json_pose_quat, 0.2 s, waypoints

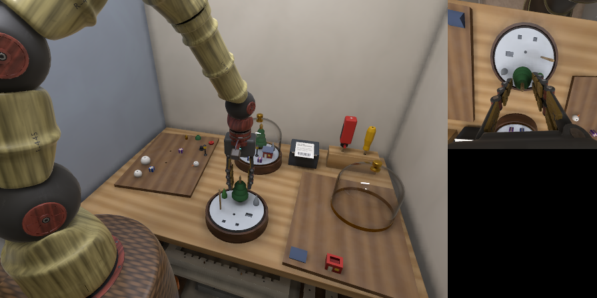R 463 -242 122, 0 0 -100, -10 99 0, 48. Base. Camera -164 -379 668, 81 24 -54, 27 -96 -3
{"arm": {"position": [0.463, -0.242, 0.122], "rotation": [0.002, 0.051, -0.999, 0.000], "gripper": 0.048}, "base": [0.000, 0.000, 0.000]}

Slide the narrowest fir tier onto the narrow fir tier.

{"arm": {"position": [0.466, -0.241, 0.140], "rotation": [0.004, 0.051, -0.999, 0.001]}, "base": [0.000, 0.001, 0.000]}
